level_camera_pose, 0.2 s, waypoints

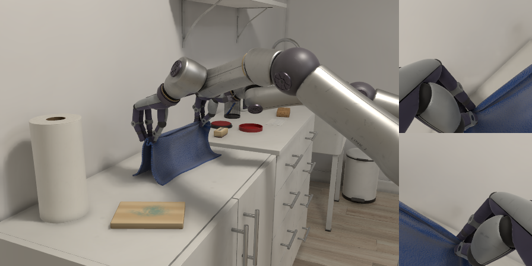R -2 299 1284, -35 90 26, -72 -44 54, 2, tips 16 37 137, 23 56 138, 6 56 139, -12 52 134. L -146 298 1084, -16 98 13, 78 20 -59, 1, tips 18 -33 136, 22 -52 137, 6 -50 137, -12 -52 134. Camera 422, 0 26 97, 100 0 0
R499575571465590526428456554002t500500500i500500500m500500500r500500500 L463575521484598513578520441001t500500500i500500500m500500500r500500500

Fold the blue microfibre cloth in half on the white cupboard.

R495569574455583534435444551000t505541480i498474487m500486492r499500500 L459568524481597515577524441000t504462483i498522488m500510494r499499500
